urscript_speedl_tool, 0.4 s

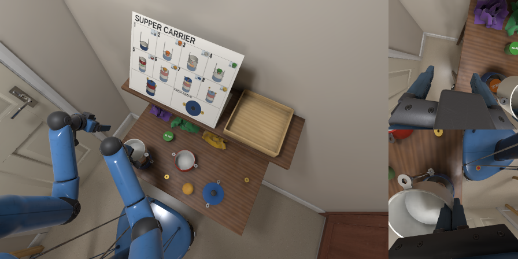R -290 882 214, 0 100 0, -33 -1 -94, 6. L -439 832 387, 19 91 38, 89 0 -47, 80. Base. Camera 1037, 2 92 40, 100 -2 0

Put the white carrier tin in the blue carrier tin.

speedl(in_tool([0.000, 0.000, 0.013, 0.00, 0.00, 0.00]), a=5) # right
rq_move(255) # right
speedl(in_tool([0.000, 0.000, 0.000, 0.00, 0.00, 0.00]), a=5) # left
rq_move(38) # left
set_base([0.000, 0.000, 0.000])
